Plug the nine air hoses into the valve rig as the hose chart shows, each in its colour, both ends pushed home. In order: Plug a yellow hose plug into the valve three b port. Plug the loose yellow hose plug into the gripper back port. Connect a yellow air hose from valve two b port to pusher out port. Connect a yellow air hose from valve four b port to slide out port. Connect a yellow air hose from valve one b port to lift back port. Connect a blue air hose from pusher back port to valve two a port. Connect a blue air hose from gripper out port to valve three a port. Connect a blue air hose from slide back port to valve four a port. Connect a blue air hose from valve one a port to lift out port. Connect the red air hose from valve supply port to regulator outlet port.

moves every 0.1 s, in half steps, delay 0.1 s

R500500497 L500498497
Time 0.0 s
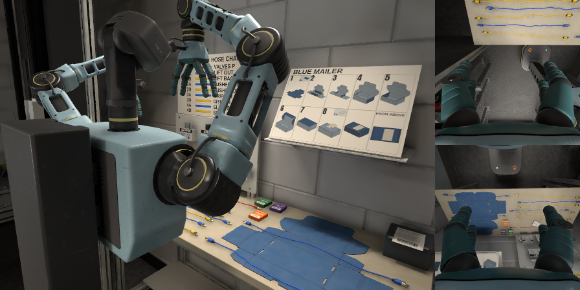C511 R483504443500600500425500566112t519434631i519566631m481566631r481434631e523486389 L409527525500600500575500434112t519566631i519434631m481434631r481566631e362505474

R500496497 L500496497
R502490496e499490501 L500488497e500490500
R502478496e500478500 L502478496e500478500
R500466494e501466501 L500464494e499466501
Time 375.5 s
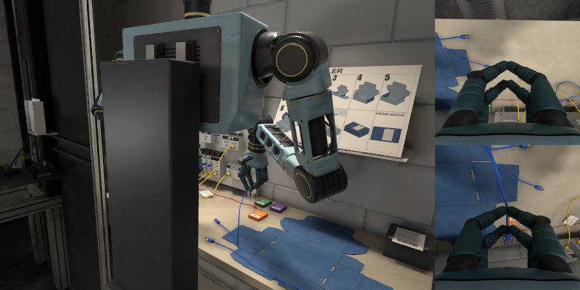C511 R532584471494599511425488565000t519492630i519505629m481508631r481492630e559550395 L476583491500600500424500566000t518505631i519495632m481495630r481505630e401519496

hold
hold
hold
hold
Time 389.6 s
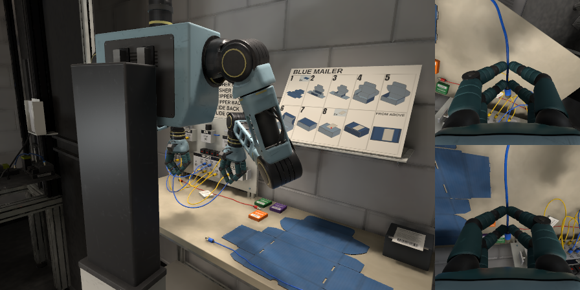C511 R515584490494599511420488559000t519492630i519506630m481508631r481492631e540549413 L463583508500600500403500523001t519509630i519492629m481492630r481508630e392548489

B501510500
B501510500
B501509500
B501508500
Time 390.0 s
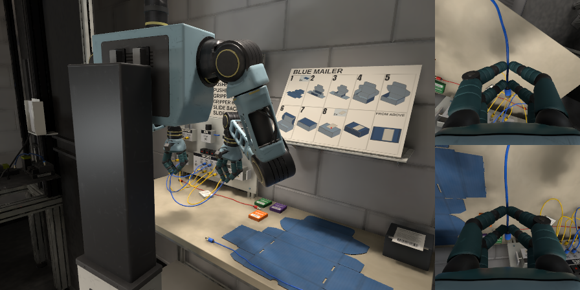C511 R512584493494599511420488559000t519492630i519506630m481508631r481492631e537549416 L459583511500600500403500523001t519509630i519492629m481492630r481508630e388548491

B501507500
B501506500
B501505500
B501503500
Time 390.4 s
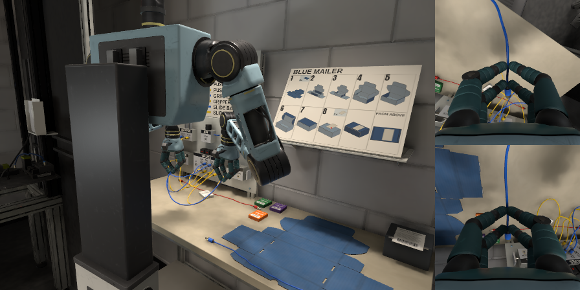C511 R510584495494599511420488559000t519492630i519506630m481508631r481492631e534549418 L457583513500600500403500523001t519509630i519492629m481492630r481508630e386548493

hold
B500501500
B500502500
B500504501
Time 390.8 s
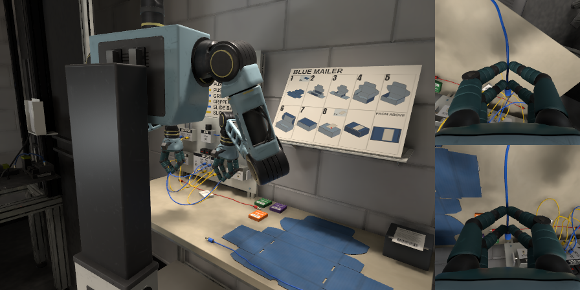C511 R509584496494599511420488559000t519492630i519506630m481508631r481492631e534549419 L457583513500600500403500523001t519509630i519492629m481492630r481508630e385548494

B501506501
B501507500
L497500500 B501508500
B501509500
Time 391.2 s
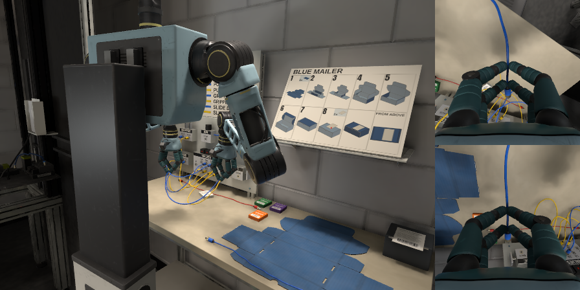C511 R507584498494599511420488559000t519492630i519506630m481508631r481492631e532549420 L454583515500600500403500523001t519509630i519492629m481492630r481508630e383548496

B501509500
B502510500
B502510500
B501510500
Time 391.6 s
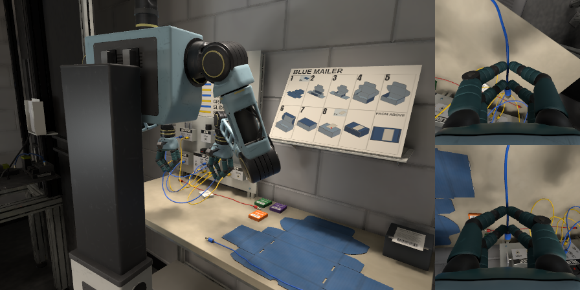C511 R504584500494599511420488559000t519492630i519506630m481508631r481492631e529549423 L451583518500600500403500523001t519509630i519492629m481492630r481508630e380548498

B501509500
B501509500
B501508500
B501507500
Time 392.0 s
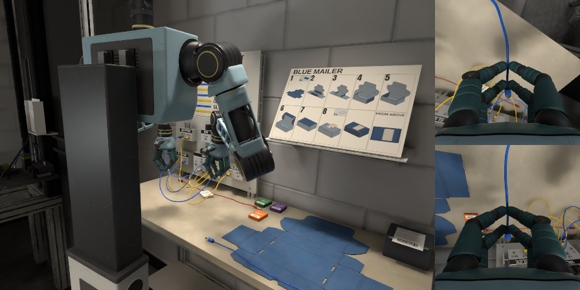C511 R501584503494599511420488559000t519492630i519506630m481508631r481492631e526549425 L448583520500600500403500523001t519509630i519492629m481492630r481508630e377548501

B501505501
B501503501
hold
hold
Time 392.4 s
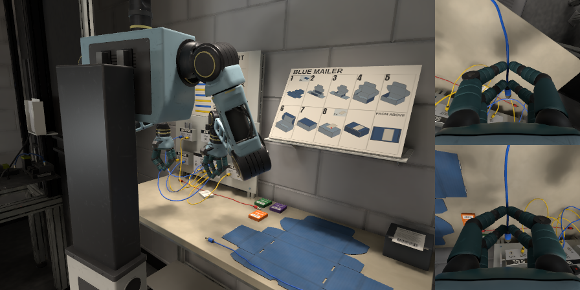C511 R499584504494599511420489559000t519492630i519506630m481508631r481492631e524549427 L446583522500600500403501523001t519509630i519492629m481492630r481508630e375548502

hold
hold
hold
R488526531501506501500 L489504503500512500500
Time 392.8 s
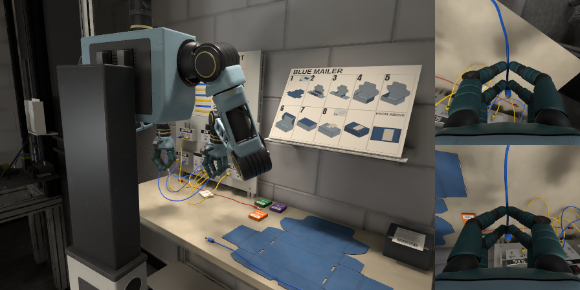C511 R499584504494599511420488559000t519492630i519506630m481508631r481492631e524549427 L447583522500600500403500523001t519509630i519492629m481492630r481508630e375548502

R484554565501512504500 L477510505500526500500
R507570595505512509500t500507497i500491496m500488495r500512495 L466516510500536500500
R540568609510508513500t500508496i500488494m500486493r500514493 L460518513500542500500
R567554608512502516500t500510495i500486493m500484492r500516492 L460518513500544500500t500494498i500508497m500509496r500491497
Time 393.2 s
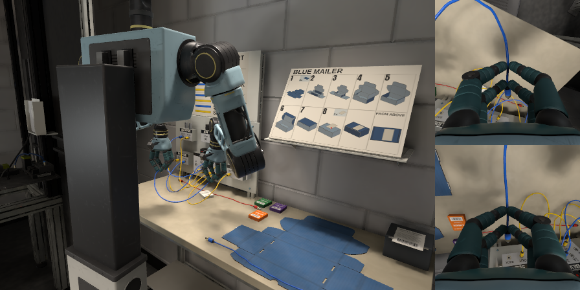C511 R499593516491599512424485563000t519493630i519506630m481508631r481492631e521549434 L443585523500600500407500538001t519509630i519492629m481492630r481508630e371546504

R575538600511500514500t500511494i500484491m500481490r500518490 L463516510500544500500t500492497i500511496m500511495r500489495
R570518580t500513494i500482490m500479489r500521489 L467516509501538501500t500490496i500513494m500514493r500487494
R555506561t500514493i500480489m500477487r500523487 L472512508501532501500t500489495i500516493m500516492r500484492
R533498535 L482508504500520500500t500493497i500509496m500509496r500491496
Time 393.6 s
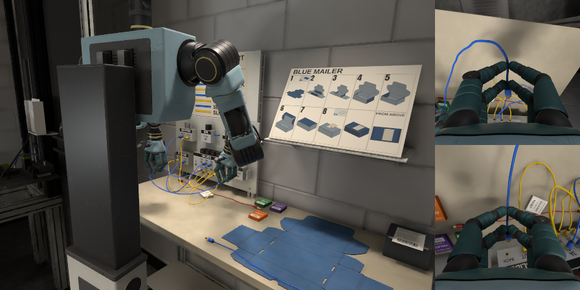C511 R511600533483597516425477562000t519493630i519505629m481507631r481492631e522545446 L436588525500600500420500560000t519509630i519492629m481492630r481508630e363540507

R515496516t500512494i500482490m500480489r500520489 L490502501500510500500t500494498i500508497m500508497r500492497
Rt500509496i500487494m500485492r500515492
Rt500505498i500494497m500491496r500509496
R500500497503500500500t500504499i500495498m500493497r500507497 Lt500493497m500509496
